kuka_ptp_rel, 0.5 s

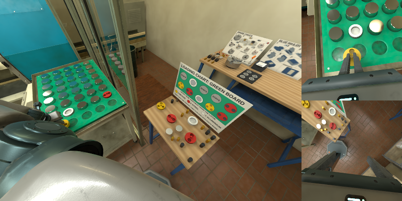R joints 130 75 -95 139 -58 104 -113, 333 -359 485, 0 0 -100, 0 -100 0, 128. L joints 30 110 -101 114 9 -27 135, 172 753 100, 21 36 -91, 87 -49 1, 13. Torso joints 942. Base. Head 25 50. Camera 122 33 763, 58 27 -77, 42 -91 0

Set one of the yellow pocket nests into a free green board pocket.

R: PTP_REL {A1 0.02, A2 0.05, A3 0.02, A4 0.04, A5 0.02, A6 0.01, A7 0.01}
L: PTP_REL {A1 1.92, A2 0.67, A3 -3.27, A4 -2.49, A5 -2.68, A6 3.10, A7 1.51}
L: GRIP(0.0)
